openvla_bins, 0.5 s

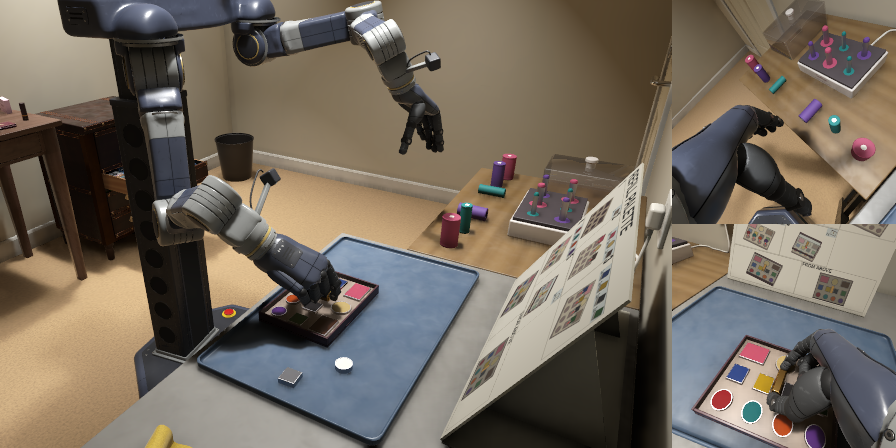R -27 113 877, 25 62 74, 86 20 -46, 21, tips 16 22 124, 15 72 126, 7 45 63, -10 43 56, -22 42 51. L 184 -164 1117, -2 97 23, -75 14 -65, 96, tips 15 12 123, 21 -106 124, 4 -106 125, -13 -107 122, -28 -104 102. Base. Camera 529, 1 -90 -44

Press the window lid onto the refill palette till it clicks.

128 128 128 128 128 128 74 128 125 128 129 131 128 127 128 134 128 126 134 129 126 132 128 128 128 128 128 128 255 128 128 128 128 128 128 128 128 128 128 128 128 128 128 128 128 128 128
